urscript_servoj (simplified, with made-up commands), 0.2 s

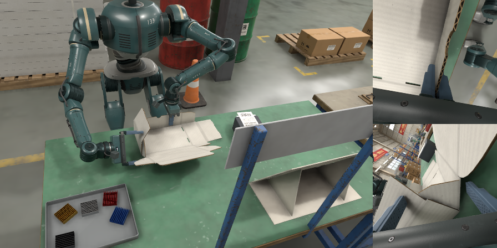R joints 46 22 -40 44 122 -83 -53, 551 -98 850, -5 98 -20, 69 -11 -71, 109. L joints 87 28 -113 109 78 -67 -8, 387 86 808, 2 0 -100, -100 3 -2, 3. Torso joints 378. Base. Camera 1344 -278 1679, -69 32 -65, 36 93 9
right: servoj([0.8071, 0.3807, -0.6946, 0.7707, 2.1280, -1.4413, -0.9259])
right: rq_move(3)
left: servoj([1.5267, 0.4915, -1.9767, 1.8995, 1.3671, -1.1779, -0.1388])
left: rq_move(248)
set_torso([0.378])
set_base([0.000, 0.000, 0.0000])

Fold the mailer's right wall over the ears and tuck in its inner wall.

right: servoj([0.8418, 0.3129, -0.7029, 0.6682, 2.1212, -1.4897, -0.9916])
right: rq_move(38)
left: servoj([1.5247, 0.4861, -1.9782, 1.8946, 1.3734, -1.1785, -0.1558])
left: rq_move(254)
set_base([0.000, 0.000, 0.0001])
